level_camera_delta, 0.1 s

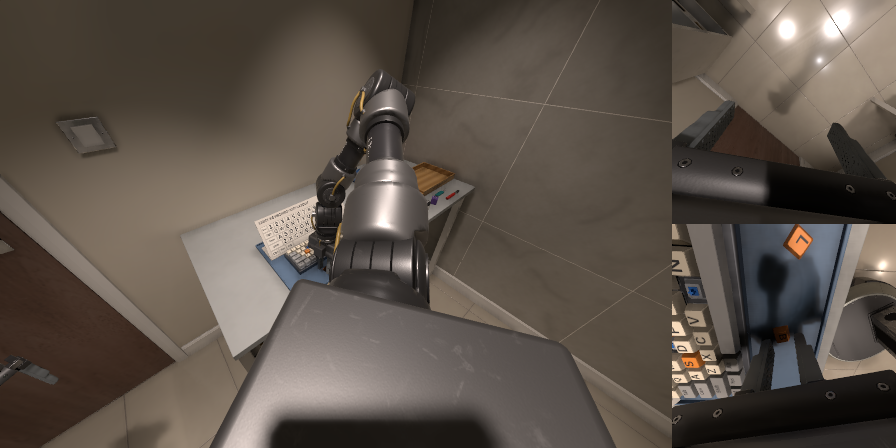R -38 592 491, -8 99 -12, 83 0 -56, 25. L -567 500 86, 0 100 0, -28 0 -96, 110. Head -74 39. Camera 618, 0 63 77, 100 0 0

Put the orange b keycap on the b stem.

R500500500500500500487 L500500500500500500500
